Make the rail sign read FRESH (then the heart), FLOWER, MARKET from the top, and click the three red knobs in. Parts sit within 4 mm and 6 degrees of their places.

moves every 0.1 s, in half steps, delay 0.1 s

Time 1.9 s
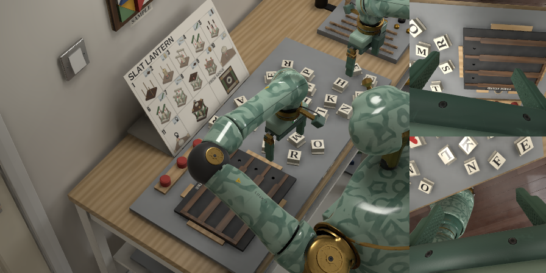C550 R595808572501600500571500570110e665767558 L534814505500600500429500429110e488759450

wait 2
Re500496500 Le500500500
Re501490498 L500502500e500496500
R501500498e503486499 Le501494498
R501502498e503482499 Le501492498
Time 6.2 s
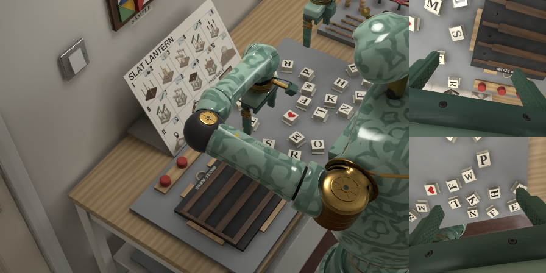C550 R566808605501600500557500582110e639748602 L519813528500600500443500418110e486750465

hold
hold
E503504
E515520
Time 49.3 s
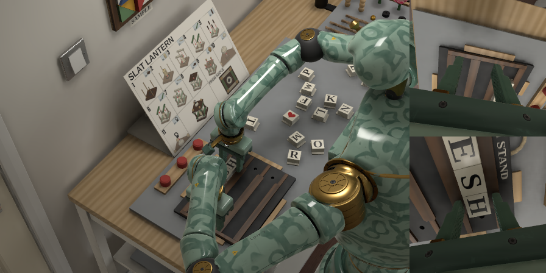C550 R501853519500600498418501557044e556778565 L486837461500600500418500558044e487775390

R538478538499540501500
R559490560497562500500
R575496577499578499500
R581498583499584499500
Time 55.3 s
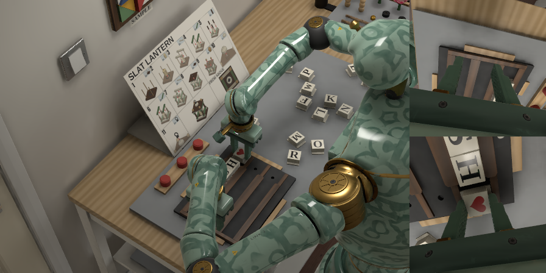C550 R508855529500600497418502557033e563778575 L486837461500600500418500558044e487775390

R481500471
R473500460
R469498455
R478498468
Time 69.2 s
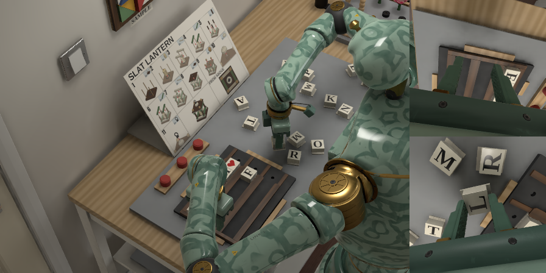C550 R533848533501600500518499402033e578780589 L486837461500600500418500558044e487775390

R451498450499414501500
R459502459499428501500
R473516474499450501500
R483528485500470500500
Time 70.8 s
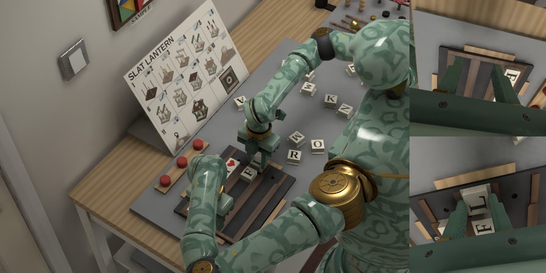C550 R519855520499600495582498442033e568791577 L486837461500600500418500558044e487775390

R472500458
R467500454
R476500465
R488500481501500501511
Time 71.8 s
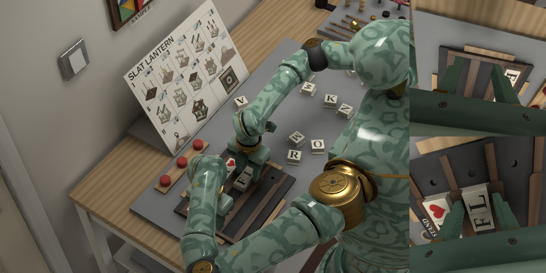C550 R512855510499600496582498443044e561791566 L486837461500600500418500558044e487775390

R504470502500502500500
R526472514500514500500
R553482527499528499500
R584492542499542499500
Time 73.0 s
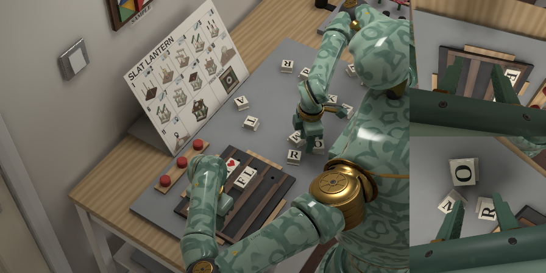C550 R557850534499600499513499401044e593782598 L486837461500600500418500558044e487775389

R526508514500514497500
R513504505
hold
hold
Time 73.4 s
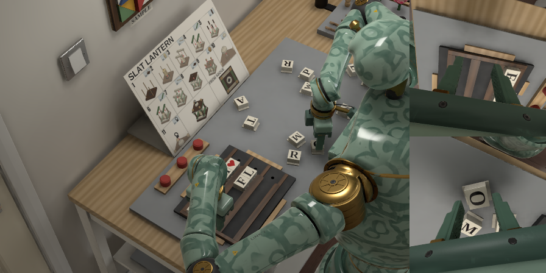C550 R565853537500600499500499400044e600783600 L486837461500600500418500558044e487775390

hold
R499512501501498501500
R499524501503498500500
R500524500503498500500
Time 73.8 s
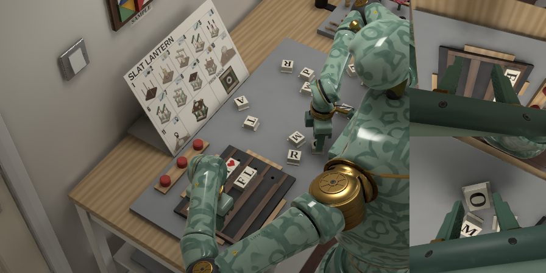C550 R564854538500600500500500400044e600783600 L486837461500600500418500558044e487775390

R500516500
hold
R503502500
hold
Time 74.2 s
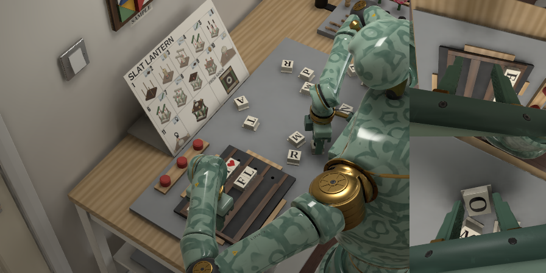C550 R564858538500600501501501400044e600786599 L486837461500600500418500558044e487775390

R501500499500500500460
R500498500500500500460
R500498500500500500467
hold
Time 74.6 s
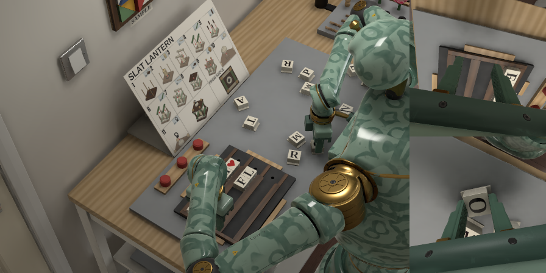C550 R564857538500600501501501400033e600786599 L486837461500600500418500558044e487775390

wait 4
R501480499
R499460499500502500500
R490456495500514500500
R480464491500528500500
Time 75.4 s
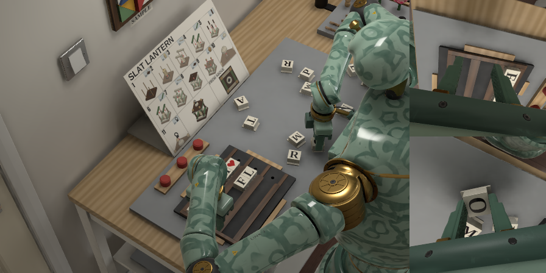C550 R564853537500600501500501400033e599783600 L486837461500600500418500558044e487775390

R465478486500550500500
R450490481499572501500
R438496478499584501500
R436498475499590501500
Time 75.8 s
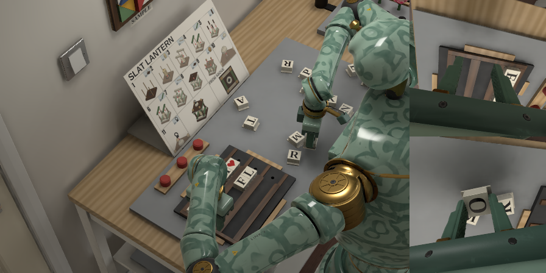C550 R555848534500600500457501410033e588778596 L486837461500600500418500558044e487775390

R434498474499594501500
R434498474500594503500
R433498475500594503500
R434498477497594503500
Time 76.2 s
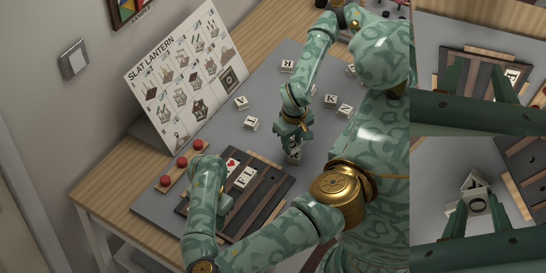C550 R541848528501600500409501459033e575775588 L486837461500600500418500558044e487775390

R436498475497594503500
R436498475499592501500e459494462
R443498477499582501500e464496462
R451502480499570501500
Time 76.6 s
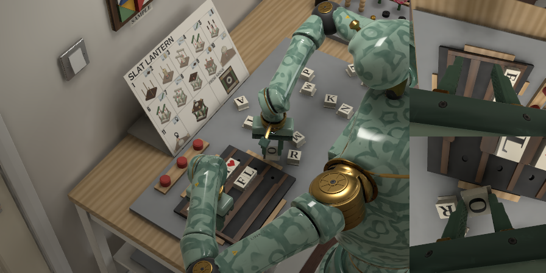C550 R528848524501600499402501520033e568773582 L486837461500600500418500558044e487775390

R466514488501548501500
R482526495501528501500
R493524498499512501500
R499514499
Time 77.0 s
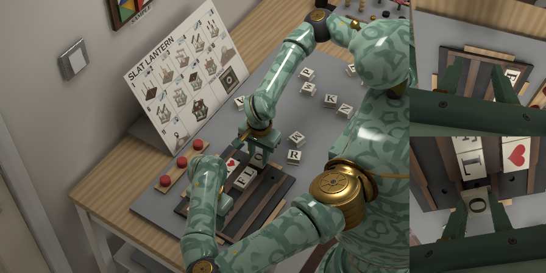C550 R520852520501600498418502557033e563775576 L486837461500600500418500558044e487775390

R500504500500500500500
hold
hold
R503506500
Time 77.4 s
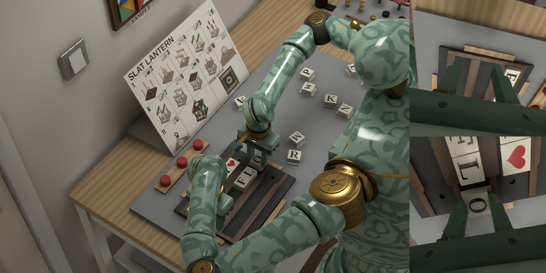C550 R520853520501600498418502557033e563775576 L486837461500600500418500558044e487775390

R503512500503502500500
R500512500
R497506497500500500500
R491502484
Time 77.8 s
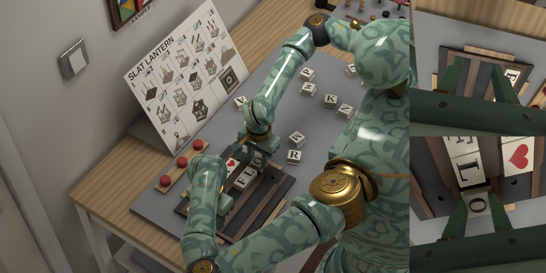C550 R520855520501600499418501558033e563776575 L486837461500600500418500558044e487775390

R481500471
R473500460
R469500455
R477498467
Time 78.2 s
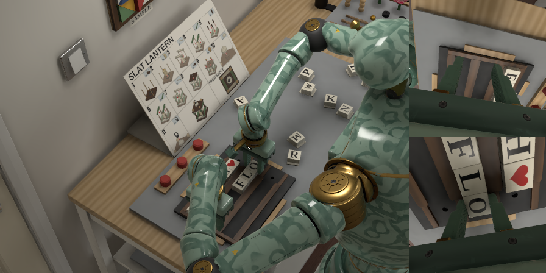C550 R516855515501600499418502558033e559777570 L486837461500600500418500558044e487775390

R489498483500500503511
hold
R500500500500500500500
R500500500
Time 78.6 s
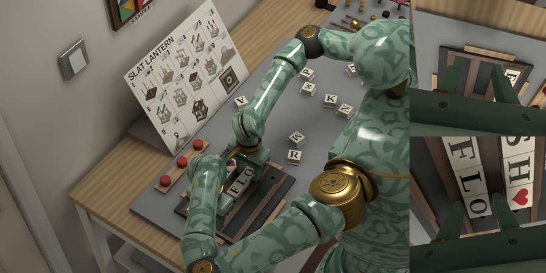C550 R513855510501600499418501558044e556778565 L486837461500600500418500558044e487775390

hold
hold
hold
R500484500
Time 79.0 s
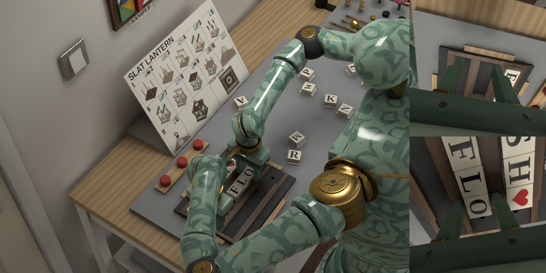C550 R513855510501600499418501558044e556778565 L486837461500600500418500558044e487775390

R504470504
R518472525
R531480550500498500500
R547488579500496500500
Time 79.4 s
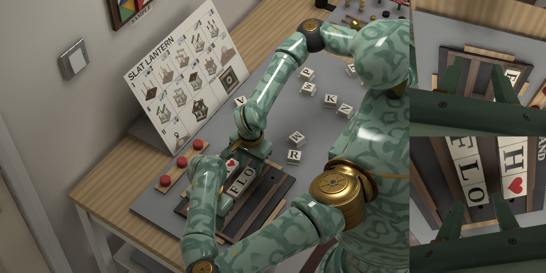C550 R515851514501600499418501557044e558775568 L486837461500600500418500558044e487775390

R561496600500496500500
R567498610500496500500
R567500610501494499500
R567500610500494497500
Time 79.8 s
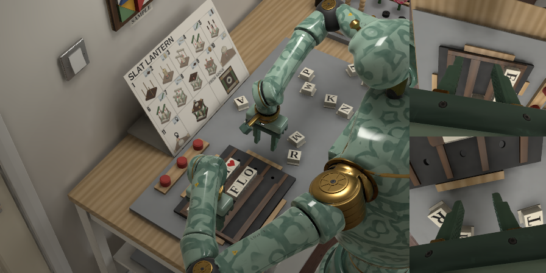C550 R527849536500600499416500555044e572772586 L486837461500600500418500558044e487775390

R567500610500496497500
R567500610501496499500
R567500610501494499500
R567500610500494500500
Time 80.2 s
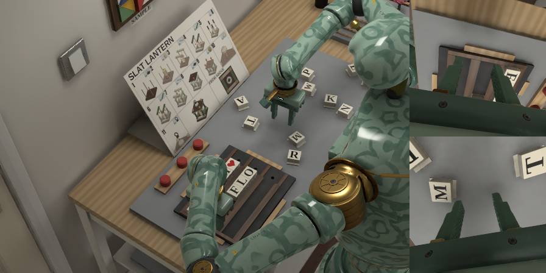C550 R543849563500600499414500551044e601771602 L486837461500600500418500558044e487775390

R566500608500496500500
R566500608501496499500
R565502607501496499500
R555508591501496499500
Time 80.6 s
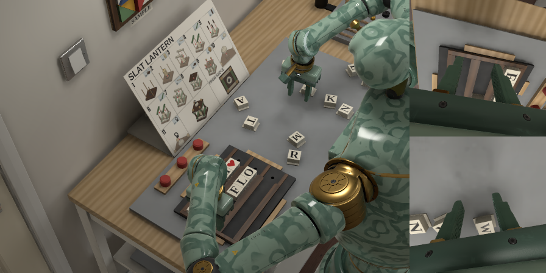C550 R555850584500600499412500548044e619771605 L486837461500600500418500558044e487775390

R543514572
R527514546501498499500
R515508525
R507502510
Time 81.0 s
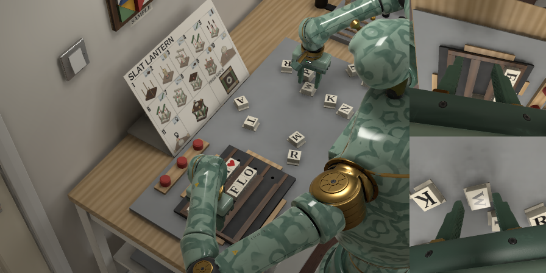C550 R563852597500600500411500546044e631771605 L486837461500600500418500558044e487775390

hold
hold
hold
R499514499
R497528497
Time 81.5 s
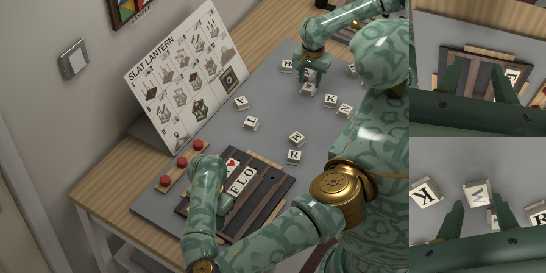C550 R564853598500600500411500547044e632772605 L486837461500600500418500558044e487775390

R499526499
R499514501
R500506500
hold
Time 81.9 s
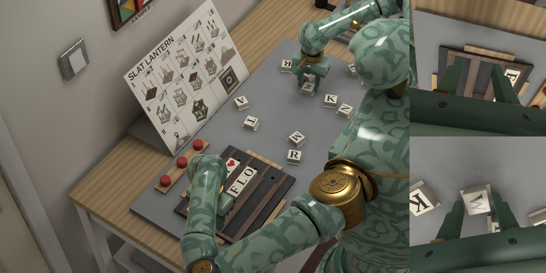C550 R563858598500600500411500546044e630774605 L486837461500600500418500558044e487775390

hold
R501500499500498500460
R501500499500498500460
R500498500501500501460
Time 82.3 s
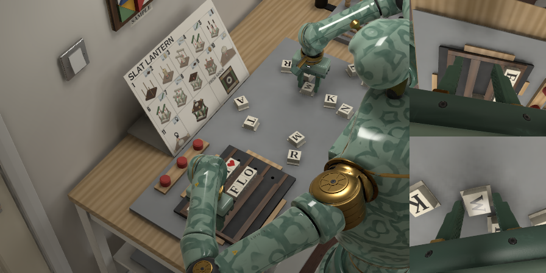C550 R564858598500600500411500546044e630774605 L486837461500600500418500558044e487775390

R500498500
hold
R501500499499500499490
R500500500499500499490
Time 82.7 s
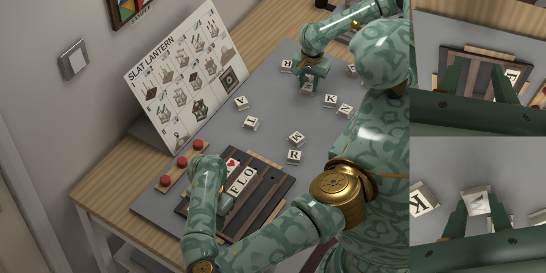C550 R563858598500600500411500546033e631774605 L486837461500600500418500558044e487775390

R500500500500500500490
hold
hold
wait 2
R501478499
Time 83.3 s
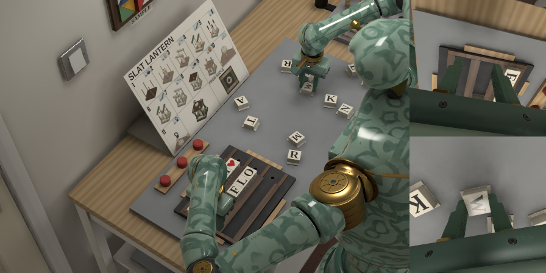C550 R563858598500600500411500546033e630774605 L486837461500600500418500558044e487775390

R500460497
R493456484
R483464470500502500500
R469478447
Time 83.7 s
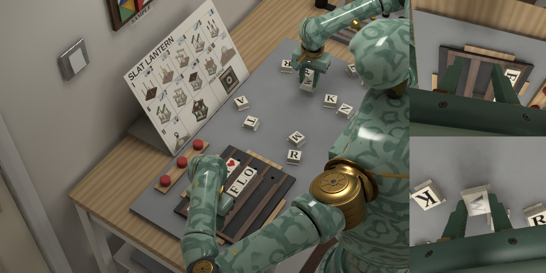C550 R562850596500600500411500546033e631771605 L486837461500600500418500558044e487775390

R457490425500504500500e439494502
R449498411499504499500
R445498403497504500500
R445500401499506501500
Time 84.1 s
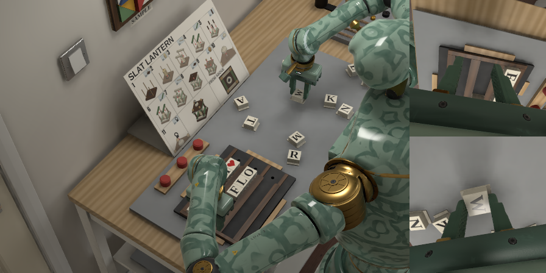C550 R553848579501600500413501549033e619770605 L486837461500600500418500558044e487775390

R445500401
R444500402499504501500
R442498401499506501500
R444498402500506500500
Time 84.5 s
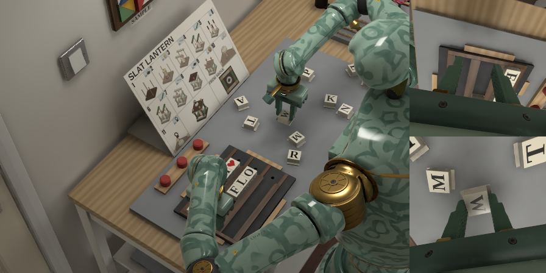C550 R539848554500600500415501553033e593772599 L486837461500600500418500558044e487775390

R444500402500504500500
R444500402499504501500
R445498403499504501500
R452498414499504501500
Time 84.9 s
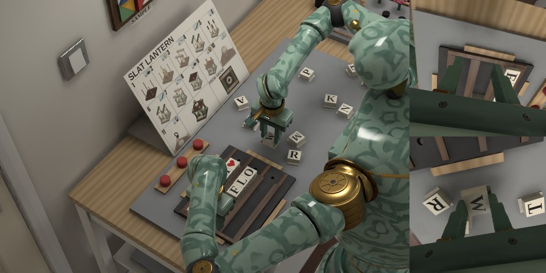C550 R528849535501600499417501556033e577772590 L486837461500600500418500558044e487775390

R458502427499504501500
R472512450
R482522473
R493520490
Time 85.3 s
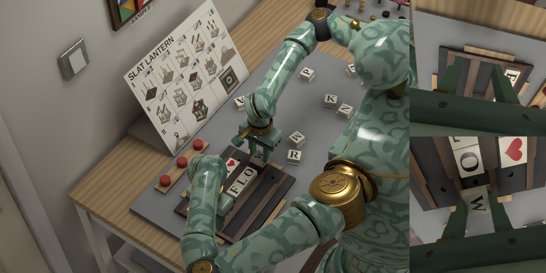C550 R521850521501600499418502557033e564774578 L486837461500600500418500558044e487775390

R500512497
R500506500
hold
hold
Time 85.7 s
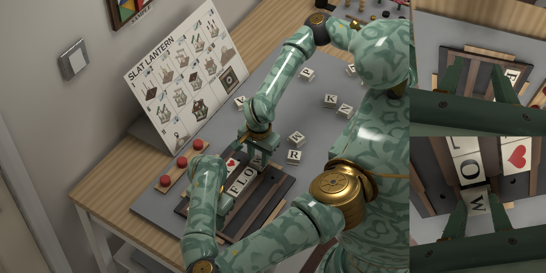C550 R520853520501600499418501557033e563776576 L486837461500600500418500558044e487775390

hold
R501504501
R500508503501502499500
R500510500
R499508496
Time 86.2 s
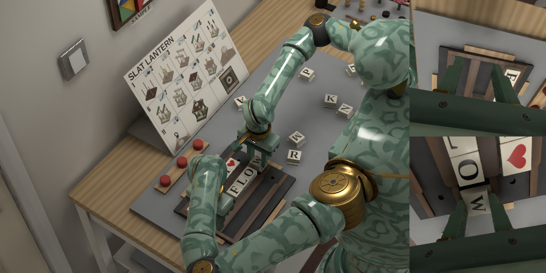C550 R520854521501600499418502558033e563777576 L486837461500600500418500558044e487775390

R491504484
R480500472
R473498460
R472498458
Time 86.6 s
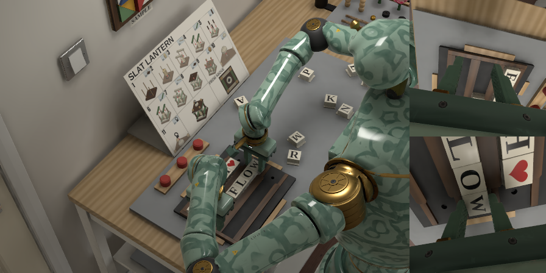C550 R517855516502600499419502558033e561778572 L486837461500600500418500558044e487775390

R480498470
R488498484501498501511
hold
hold
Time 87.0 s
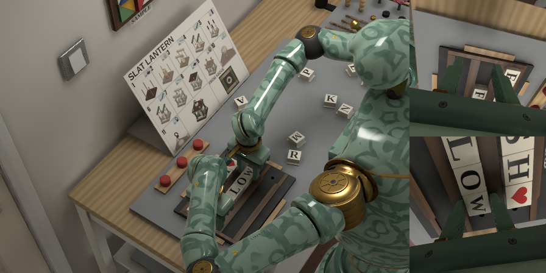C550 R513855510501600500418501557044e556778565 L486837461500600500418500558044e487775390

hold
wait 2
R501486499
R504472502
R522472518
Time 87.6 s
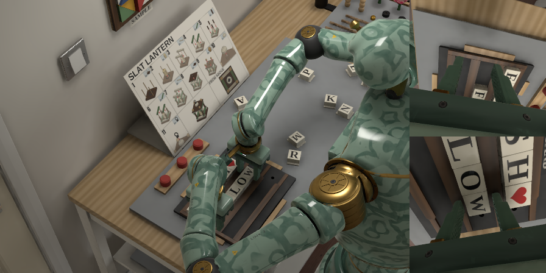C550 R513854511501600500418501557044e556778565 L486837461500600500418500558044e487775390

R544482538
R567490560499496499500
R583496576
R591500582500496500500
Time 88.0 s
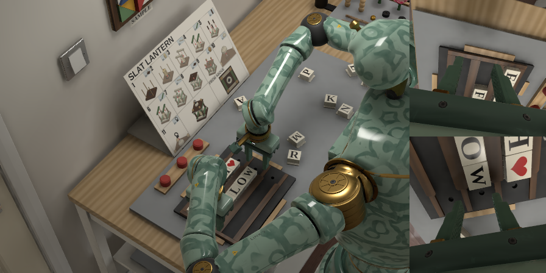C550 R524849521501600499417501556044e567773580 L486837461500600500418500558044e487775390

R594502582500494500500
R594500582
R594500582500496497500
R594500582500494497500
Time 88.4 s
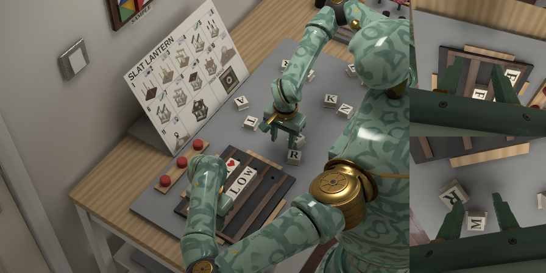C550 R543849539500600499415500553044e588772597 L486837461500600500418500558044e487775389

R594502582
R594502582501496499500
R594500582501494499500
R594500582
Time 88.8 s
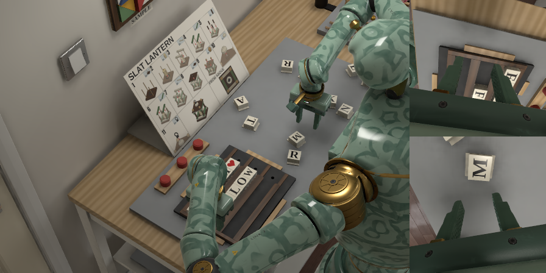C550 R563849557500600499413500550044e617771605 L486837461500600500418500558044e487775389

R591500582500496500500
R591502582500494500500
R594502582
R594500582500496497500
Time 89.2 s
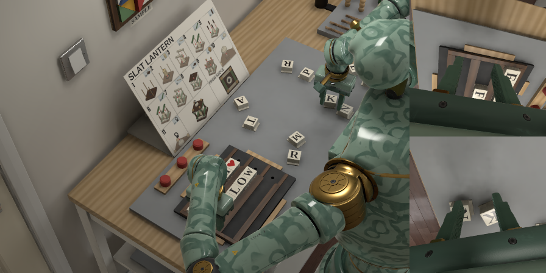C550 R580849573499600499412500547044e642770604 L486837461500600500418500558044e487775389

R594500582500496497500
R594502582501494499500
R592504581
R578510569500496500500e564498454
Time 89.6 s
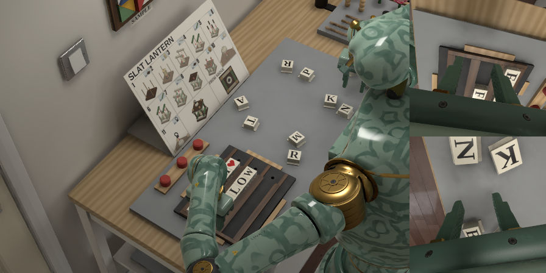C550 R602850593500600499410500544044e672767589 L486837461500600500418500558044e487775390

R561514556e539504469
R537514537e520504484
R521508519
R510504507
